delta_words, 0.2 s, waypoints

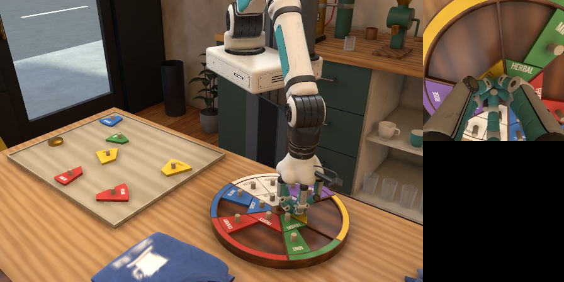R 190 593 763, 0 100 0, -96 0 28, 11, tips 0 -13 148, 13 -4 148, 8 12 148, -8 11 148, -12 -3 147. Base. Camera 637, -1 47 88, 100 3 0

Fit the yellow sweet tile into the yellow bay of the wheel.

R down 1 tipaway 0 open 11t500494498i505498498m503504499r497504499l495498498 B501499500
